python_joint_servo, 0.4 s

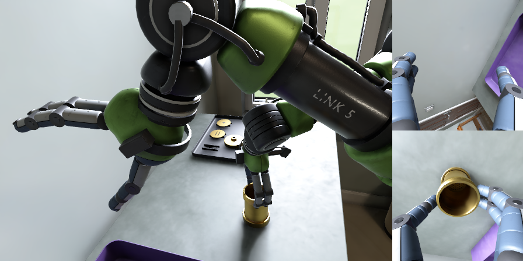R joints -36 22 59 -36 -85 -80, 520 24 95, -3 5 -100, -50 86 6, 59, tips 0 -38 144, 12 38 146, -12 38 146. L joints 11 17 109 0 -103 0, 681 342 410, 87 18 -46, -45 -9 -89, 126, tips 0 75 145, 12 -74 147, -12 -74 147. Torso joints 810. Base. Camera 428 525 598, 37 -78 -51, -93 -36 -12
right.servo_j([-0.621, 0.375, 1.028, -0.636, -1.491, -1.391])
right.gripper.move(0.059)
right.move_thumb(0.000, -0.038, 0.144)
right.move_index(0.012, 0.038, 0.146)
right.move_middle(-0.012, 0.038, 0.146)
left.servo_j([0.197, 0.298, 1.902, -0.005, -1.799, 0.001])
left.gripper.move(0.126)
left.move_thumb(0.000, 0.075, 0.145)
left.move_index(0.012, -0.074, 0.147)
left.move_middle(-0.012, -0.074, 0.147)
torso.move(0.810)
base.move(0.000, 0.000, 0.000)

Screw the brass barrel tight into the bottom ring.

right.servo_j([-0.559, 0.595, 0.659, -0.271, -1.838, -0.432])
right.gripper.move(0.044)
right.move_thumb(0.000, -0.003, 0.133)
right.move_index(0.012, 0.010, 0.139)
right.move_middle(-0.012, 0.008, 0.139)
left.servo_j([0.197, 0.302, 1.898, -0.005, -1.799, 0.001])
